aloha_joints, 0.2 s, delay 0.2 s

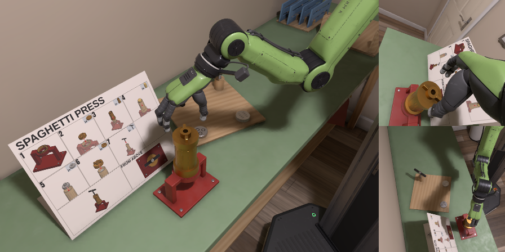R joints 20 2 105 -88 1, 569 -173 277, 0 -3 -100, 100 -2 0, 80, tips 15 -1 125, 23 95 125, 7 94 125, -10 40 66. Torso joints 899. Base. Camera 756 366 796, -25 -68 -68, -94 35 -1
[0.353, 0.037, 1.830, -1.536, 0.013, 0.84, 0.015, -0.001, 0.125, 0.023, 0.095, 0.125, 0.007, 0.094, 0.125, -0.010, 0.040, 0.066, 0.899, 0.000, 0.000, 0.000]

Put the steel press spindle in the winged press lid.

[0.359, 0.033, 1.829, -1.544, 0.000, 0.83, 0.015, 0.000, 0.125, 0.023, 0.095, 0.125, 0.007, 0.095, 0.125, -0.010, 0.041, 0.066, 0.899, 0.000, 0.000, 0.000]
